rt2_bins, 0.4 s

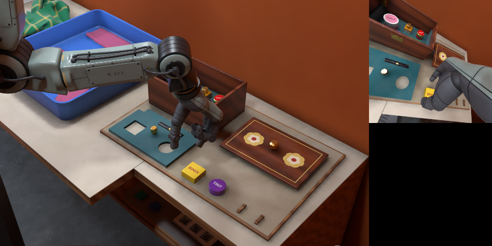R 369 -120 88, -34 -3 -94, 94 -4 -34, 35, tips 20 19 149, 20 93 150, 8 52 90, -13 49 80. Camera -92 -892 891, 39 67 -64, 86 -51 0

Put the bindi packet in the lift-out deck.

0 124 110 125 136 87 167 179 128 128 128 128 128 128 128 128 128 128 128 128
